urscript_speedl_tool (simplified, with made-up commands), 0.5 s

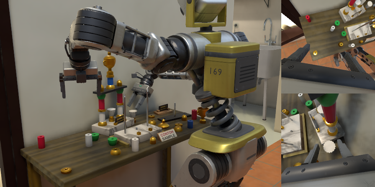R -43 441 1540, -49 76 -42, -64 0 77, 56. L -213 256 1064, -10 91 41, 97 0 23, 110. Base. Camera 532, 0 24 97, 100 1 0

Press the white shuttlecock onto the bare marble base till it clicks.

right: speedl(in_tool([-0.004, -0.001, 0.009, 0.01, 0.00, -0.02]), a=5)
right: rq_move(124)
left: speedl(in_tool([0.000, 0.000, 0.000, 0.00, 0.00, 0.00]), a=5)
left: rq_move(0)
set_base([0.000, 0.000, 0.000])
